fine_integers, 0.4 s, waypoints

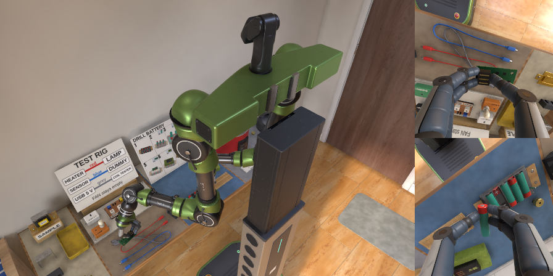R 343 -24 80, 2 15 -99, 46 88 14, 11, tips 0 -15 145, 12 13 146, -12 13 145. L 330 444 149, 0 0 -100, -19 98 0, 16, tips 0 17 145, 12 -16 146, -12 -16 146. Base. Camera -474 640 1409, 57 -48 -67, -66 -75 -2
34263,-2386,8045,-7416,-30237,-2398,1131,0,-1515,14503,1151,1324,14564,-1151,1327,14536,33024,44407,14948,-3009,31268,-13,1614,0,1702,14450,1152,-1616,14634,-1151,-1628,14607,0,0,0

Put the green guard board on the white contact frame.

34542,3098,5749,104,-30169,-674,0,0,374,13654,1152,-278,13840,-1152,-165,13846,33032,44498,14899,-2918,31305,-23,104,0,-122,13725,1152,-14,13950,-1151,55,13917,-45,57,7
